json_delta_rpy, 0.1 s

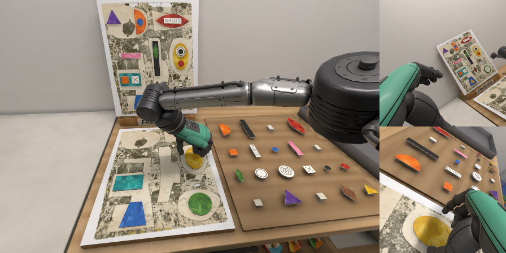R 550 -98 51, 16 -1 -99, -4 -100 1, 42, tips 15 8 124, 15 86 125, 6 44 69, -9 41 62, -21 40 56. L 356 362 303, 49 -45 -75, -73 26 -64, 96, tips 15 12 123, 21 -106 124, 4 -106 125, -13 -107 122, -28 -104 102. Base. Head -9 26. Camera 167 -14 420, 80 -14 -58, -15 -99 3

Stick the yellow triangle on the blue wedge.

{"right": {"position": {"x": 0.4, "y": -0.1, "z": 1.0}, "grip": 0.45, "ring": {"ring_x": -0.5, "ring_y": -0.6, "ring_z": 1.4}, "little": {"little_x": -0.1, "little_y": 0.0, "little_z": 1.0}}}
